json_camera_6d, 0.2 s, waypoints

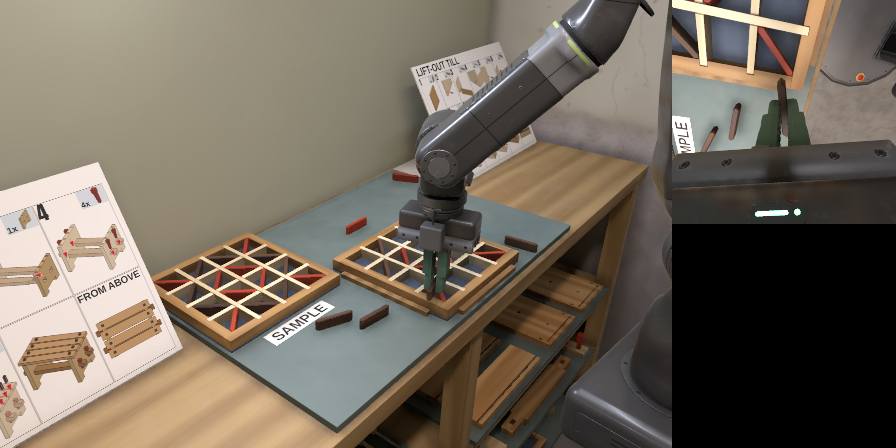R 151 89 907, 1 89 45, 90 19 -39, 7. Base. Camera 575, -1 -89 -46
{"arm": {"position": [0.151, 0.089, 0.907], "rotation": [0.439, -0.405, 0.802, 0.898, 0.192, -0.395], "gripper": 0.007}, "base": [0.000, 0.000, 0.000]}

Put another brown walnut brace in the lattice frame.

{"arm": {"position": [0.181, 0.069, 0.944], "rotation": [0.309, -0.437, 0.845, 0.951, 0.130, -0.281], "gripper": 0.000}, "base": [0.000, 0.000, 0.000]}
